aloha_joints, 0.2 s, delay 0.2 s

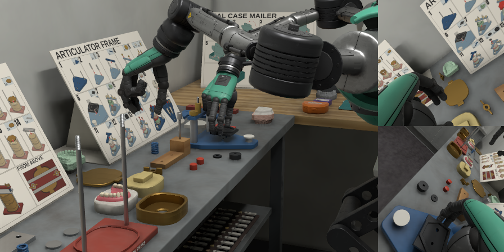R joints 113 51 -112 108 117 -44 -47, 474 -83 47, 8 -1 -100, 3 100 0, 55, tips 15 12 124, 23 82 125, 6 82 125, -10 43 56, -22 42 51. L joints 119 71 -97 118 73 -71 50, 525 253 174, 0 -1 -100, -100 1 0, 36, tips 15 -22 124, 24 -72 126, 6 -72 125, -10 -40 66, -22 -40 59. Torso joints 196. Base. Camera -33 1378 479, 37 -89 -27, -93 -38 -1
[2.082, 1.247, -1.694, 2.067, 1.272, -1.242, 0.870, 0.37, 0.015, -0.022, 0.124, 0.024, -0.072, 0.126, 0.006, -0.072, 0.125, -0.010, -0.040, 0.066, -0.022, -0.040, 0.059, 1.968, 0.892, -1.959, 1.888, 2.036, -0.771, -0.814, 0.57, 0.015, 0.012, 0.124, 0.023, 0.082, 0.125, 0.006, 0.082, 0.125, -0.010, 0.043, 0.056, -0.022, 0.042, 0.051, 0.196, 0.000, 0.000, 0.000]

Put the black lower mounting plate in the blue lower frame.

[2.082, 1.245, -1.694, 2.065, 1.272, -1.242, 0.870, 0.38, 0.015, -0.021, 0.124, 0.024, -0.072, 0.126, 0.006, -0.072, 0.125, -0.010, -0.040, 0.066, -0.021, -0.040, 0.059, 1.933, 0.878, -1.946, 1.848, 2.071, -0.798, -0.864, 0.42, 0.015, 0.027, 0.122, 0.023, 0.073, 0.124, 0.006, 0.075, 0.123, -0.010, 0.043, 0.056, -0.021, 0.042, 0.051, 0.196, 0.000, 0.000, 0.000]
